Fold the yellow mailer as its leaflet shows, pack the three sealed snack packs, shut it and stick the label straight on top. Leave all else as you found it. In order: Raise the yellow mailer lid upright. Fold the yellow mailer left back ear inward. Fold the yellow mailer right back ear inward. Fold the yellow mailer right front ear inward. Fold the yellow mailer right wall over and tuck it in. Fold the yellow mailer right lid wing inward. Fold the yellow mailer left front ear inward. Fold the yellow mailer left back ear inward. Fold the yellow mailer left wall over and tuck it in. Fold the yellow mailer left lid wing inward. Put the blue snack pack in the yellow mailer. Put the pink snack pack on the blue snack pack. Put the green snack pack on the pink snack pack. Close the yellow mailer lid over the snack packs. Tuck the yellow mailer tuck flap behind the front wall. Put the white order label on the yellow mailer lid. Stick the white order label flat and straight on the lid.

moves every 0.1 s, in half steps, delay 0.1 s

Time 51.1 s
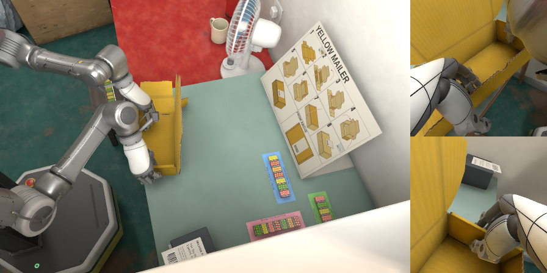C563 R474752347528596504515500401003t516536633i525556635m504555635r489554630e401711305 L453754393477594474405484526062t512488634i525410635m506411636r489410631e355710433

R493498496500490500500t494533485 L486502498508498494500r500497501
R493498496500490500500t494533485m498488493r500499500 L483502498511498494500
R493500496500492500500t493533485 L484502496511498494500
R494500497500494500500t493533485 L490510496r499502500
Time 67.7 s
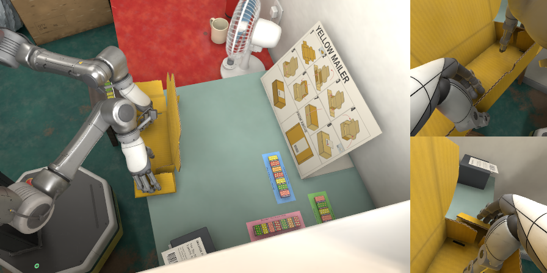C563 R473751348528596503512500401094t510496634i525606636m506606635r489608631e400711307 L453755393477593472405485527035t514478634i525425636m506427633r489432629e356710433

R492422500519474485500
R488408495521476484500m500500501e488506445
R490410488518482487500m500501500r500501500e495502455
R492422482514490491500e500500470
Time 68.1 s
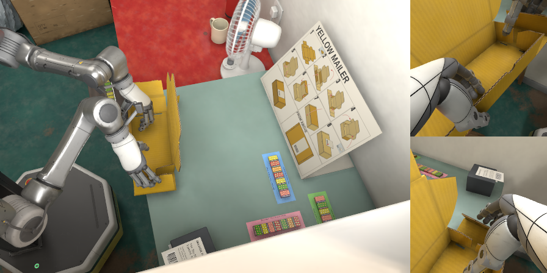C563 R471736349534592520528510405094t510496634i525606636m506605635r489606631e396712298 L453755393477593472405485527035t514478634i525425636m506427633r489432629e356710433

R495448485508496494500
R497478492
R499494499
hold
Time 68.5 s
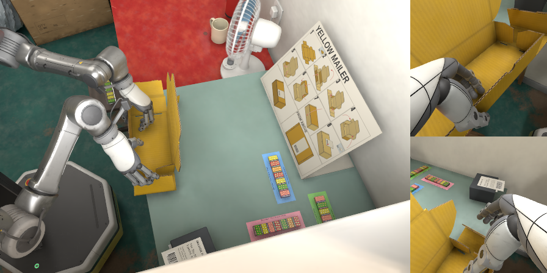C563 R470724346537588528534516407094t510496634i525606636m506606635r489607631e396712293 L453755393477593472405485527035t514478634i525425636m506427633r489432629e356710433

hold
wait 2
R500500503
hold
hold
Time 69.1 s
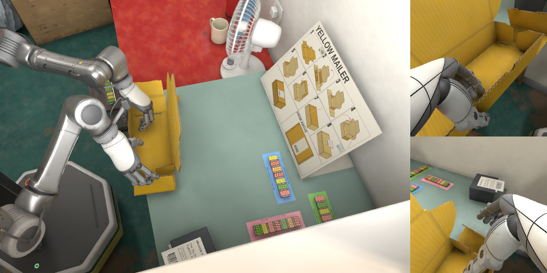C563 R471724347537589528533515407094t510496634i525606636m506606635r489607631e396712294 L453755393477593472405485527035t514478634i525425636m506427633r489433629e356710433

R498504496501500501500
R501524476514498508500
R504546457526494516500
R507568454530496520500e461504448
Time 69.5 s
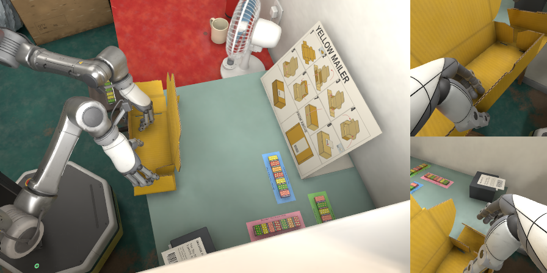C563 R471726345535588532534520408094t510496634i525606636m506606635r489607631e394713292 L453755393477593472405485528035t514478634i525425636m506427633r489433629e356710433

R507584466528500520500e480498446
R506582484519502515500e497494451
R503568497510502510500e499496472
R500546503e497500492
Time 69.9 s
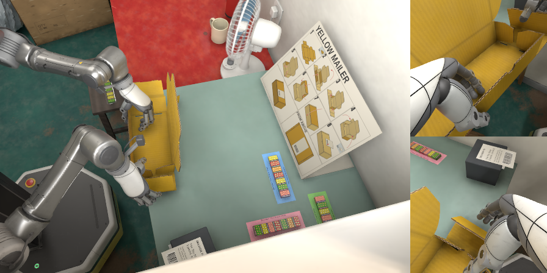C563 R472742339522584549530542414094t510496634i525606636m506606635r489607631e389712281 L453755393477593472405485527035t514478634i525425636m506427633r489433629e356710433

R499524507
R496500516
R495482523
R497472527e526498510
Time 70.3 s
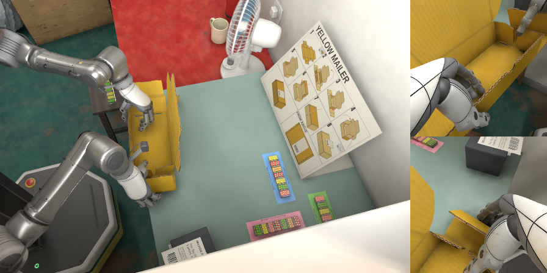C563 R472748341521584550529544415094t510496634i525606636m506606635r489607631e389713281 L453755393477593472405485527035t514478634i525425636m506427633r489433629e356710433

R497470530496502499500e540494504
R496472534494502500500i500497500e535496516
R496476540496500499500i500496501e525500532
R494480541496500499500m500497501e517500538
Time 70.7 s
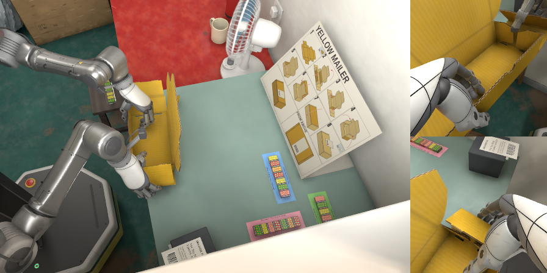C563 R471742347522585547528541413096t510496634i525608635m506607635r489607631e396712285 L453755393477593472405485527035t514478634i525425636m506427633r489433629e356710433

R494484541496502499500i499496501m500499501e516500539
R494492541494502500500e514498540
R496496540i499496501e513498536
R495498526i500497500m500500499
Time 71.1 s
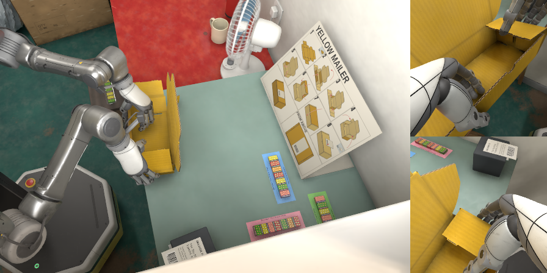C563 R470739354523587544528537411094t510496634i525607635m506606636r489607631e398712292 L453755393477593472405485527035t514478634i525425636m506427633r489433629e356710433

R497498509500500500500
hold
hold
R500500497m500498500r500497500
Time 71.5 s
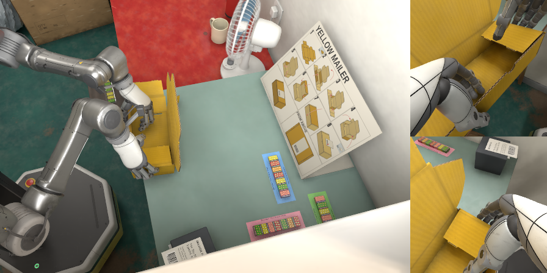C563 R469739358523587543528537411094t510496634i525606635m506606635r489607631e399712295 L453755393477593472405485527035t514478634i525425636m506427633r489433629e356710433

R501502496497502500500t501503499m500494500r500494500
R501502496t501507499i500499500m500491500r500491500
R501502496t502510499m500499500r500490500
R500502494499500501500t502510500r500489500
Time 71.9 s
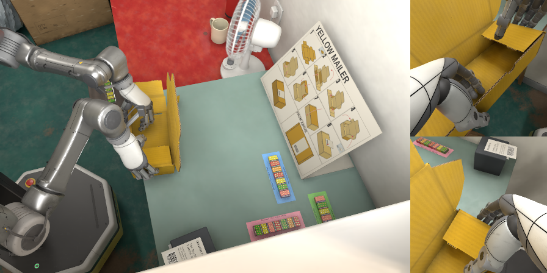C563 R470740357523588542527535410086t510501633i525604635m506602635r489600631e399712295 L453755393477593472405485527035t514478634i525425636m506427633r489433629e356710433

R500502494t502510500r500500501
R501502496497502500500t502511500r500502500
R501502496497502500500t500504500i500496500m500498500r500501500
R500502497496502502500t501515499i500487501m500492500
